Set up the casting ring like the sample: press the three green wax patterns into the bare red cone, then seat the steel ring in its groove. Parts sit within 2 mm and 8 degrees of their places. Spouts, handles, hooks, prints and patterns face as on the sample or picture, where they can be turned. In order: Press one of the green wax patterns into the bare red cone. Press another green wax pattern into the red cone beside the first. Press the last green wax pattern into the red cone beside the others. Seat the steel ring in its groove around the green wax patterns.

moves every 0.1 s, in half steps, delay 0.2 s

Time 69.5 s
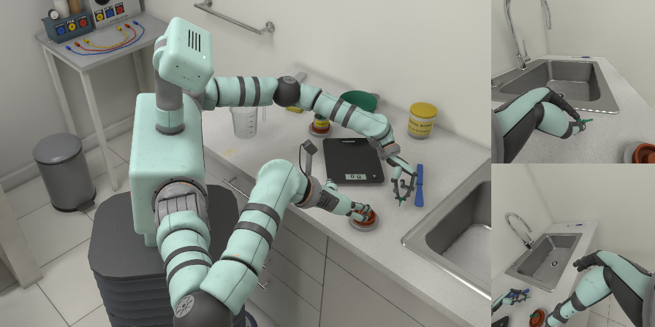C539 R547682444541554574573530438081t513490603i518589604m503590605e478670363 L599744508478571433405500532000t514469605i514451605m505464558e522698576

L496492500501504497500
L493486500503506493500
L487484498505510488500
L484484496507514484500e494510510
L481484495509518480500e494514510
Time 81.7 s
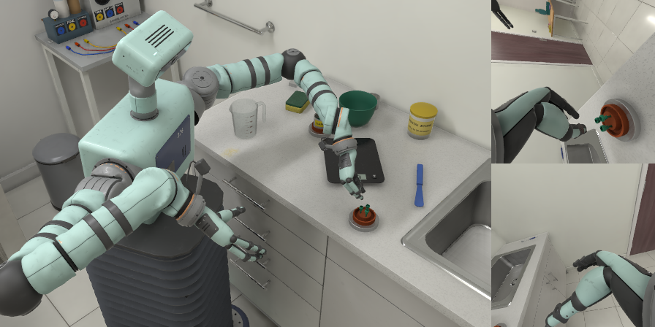C539 R495682421570554546536530411081t513490603i518589604m503590605e395670382 L568730498557579479532502595005t513474605i513448606m505464562e528687597

L503498512500496500500 B497503491
L503498512500496500500 B498502492
L502498511 B498501493
L501496506500498500500 B499501495
L499496503 B499501497
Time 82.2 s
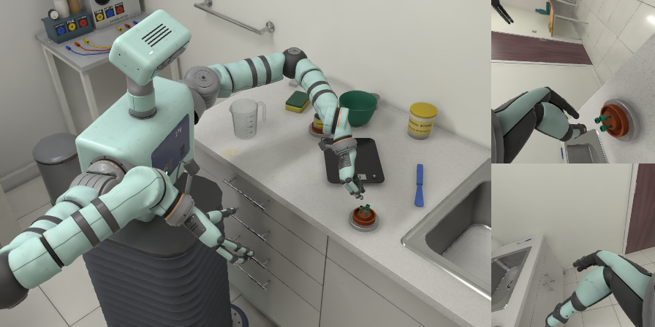C539 R491682421572554544532529410081t513490603i518589604m503590605e390670385 L568730498557579479532502595005t513474605i513448606m505464562e529686597

hold
L499498503
hold
hold
hold
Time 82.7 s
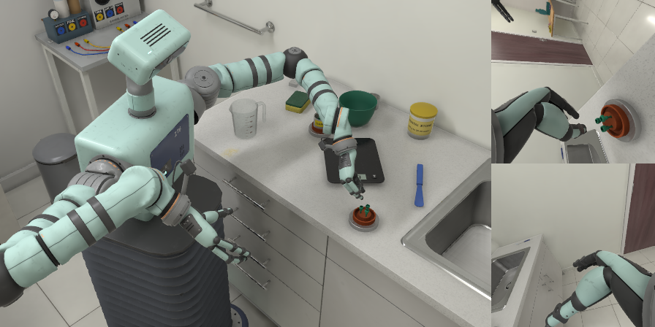C539 R490682420573554543532530410081t513490603i518589604m503590605e389670385 L568730498557579479532502595005t513474605i513448606m505464562e529686597

Lt500502500i500497500m500500501
Lt499511502i500486502m499498513
Lt499524501i502475501m498484532
Lt500532499i505471499m499465539
Lt501527497i505478498m499455529
Li505486497m502461512
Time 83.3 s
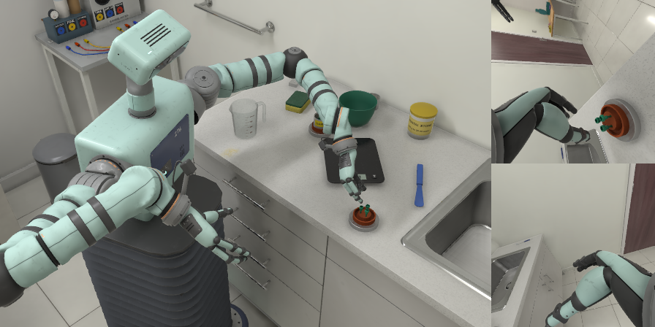C539 R490682420572554543532530410081t513490603i518589604m503590605e389670385 L568730498557579479532502595043t512494607i515425607m504451593e529686597

Lt500507498m502477502
Lm501489499
Lt500499500i501501500m500501499
L500488504t500493501i500508501m500509500
L502478511500498500500t500492501i500508501m500506500
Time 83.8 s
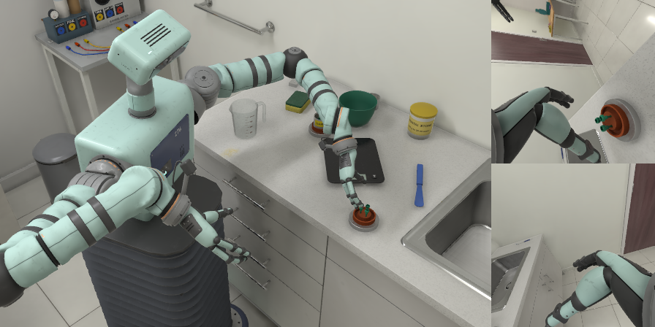C539 R490682420572554543532530410081t513490603i518589604m503590605e389670385 L568730498557579479532502595081t513510603i520412604m505412605e529686597

L508470525499492503500t500493501i500507501m500506501
L518466543499488503500t500495500i500505500m500504500
L528466563498482504500t500495501
L536470581497476507500t499500500i500500499m501500500
L538476591498474508500t500496500i500502500m500502500
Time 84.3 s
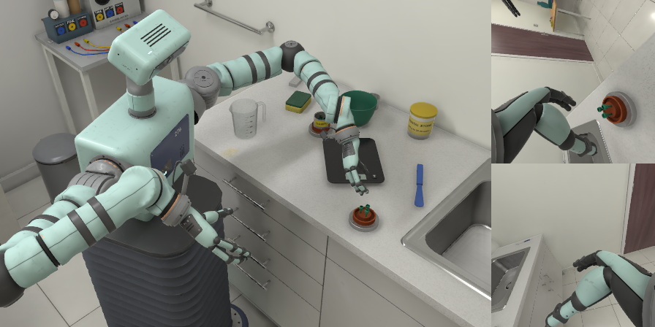C539 R490682420572554543532530410081t513490603i518589604m503590605e389670385 L572723507557580483523504597065t513500605i520422605m505422605e525681603

L537480594498474508500t500487500i500507501m500507500
L537482594498474508500t500500499i500501501m500501500
L534486593500472507500i500498500
L533490595499472505500
L532490597497474507500t500503500
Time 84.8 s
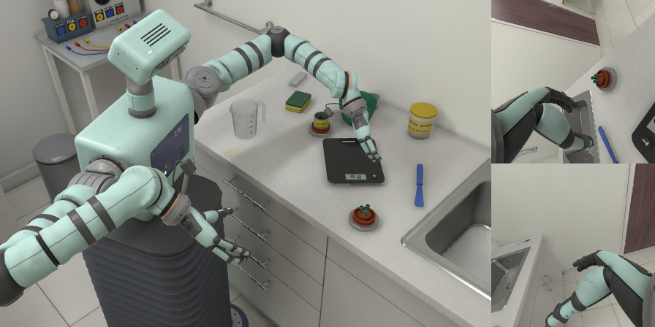C539 R490682420572554543532530410081t513490603i518589604m503590605e389670385 L583718533553584496498507600059t513496605i520424606m505424605e515675615

L529492597498474508500
L528494598500472507500
L526496599500472507500
L524496600500472507500
L524498600500472507500
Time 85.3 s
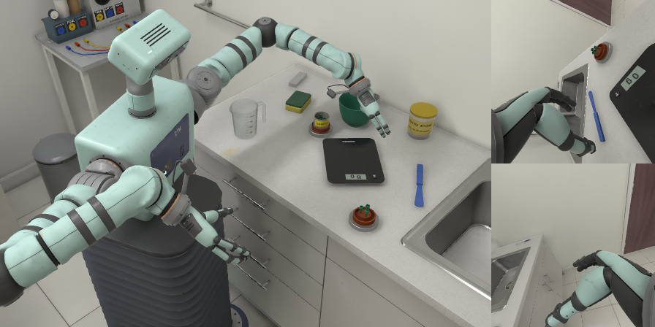C539 R490682420572554543532529410081t513490603i518589604m503590605e389670385 L591717560547588506472508596063t513499604i520422605m506423605e507671622

L521500599498472508500
L519502598497472507500
L517502599499474505500
L515502600500474507500
L514506601500472507500
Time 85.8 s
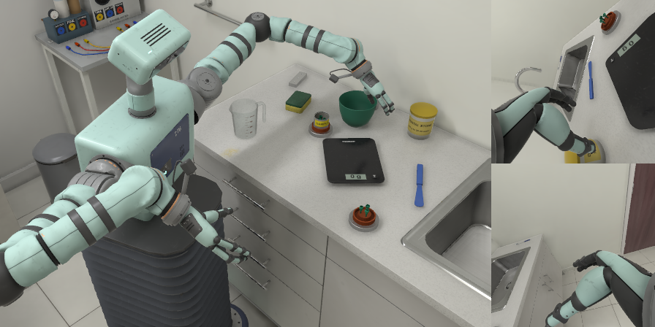C539 R490682421572554543532529410081t513490603i518589604m503590605e389670385 L597718588538591515448507585063t513499604i520422605m506423605e502669625

L511508601500472507500
L508510600500472507500
L508512600500474507500
L505514599500474507500e511510496
L502520594499474505500e513510495
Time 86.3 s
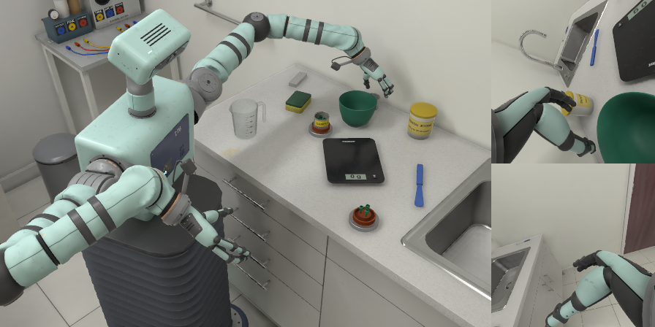C539 R490682421572554543532529410081t513490603i518589604m503590605e389670385 L600722616526594522428504569063t513499604i520422605m506423605e501670625

L502522585499476505500
L501526572500482504500
L498528552500486504500
L498524532501490502500
L499518514
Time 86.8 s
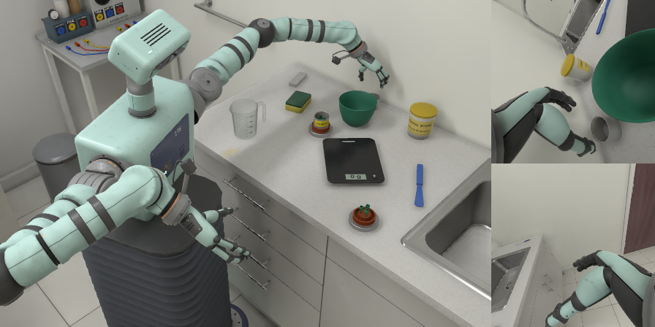C539 R490682421572554543532529410081t513490603i518589604m503590605e389670386 L600729638516596524415501553063t513499604i520422605m506423605e505675624

L499510505
hold
hold
hold
hold
L496496498
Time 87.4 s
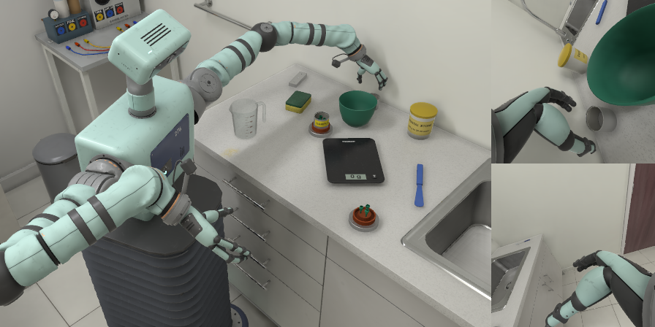C539 R490682421572554543532529410081t513490603i518589604m503590605e389670386 L600732640515596525414500552063t513499604i520422605m506423605e506677623

L495496496
hold
L498496497
hold
L497496499
L497500499
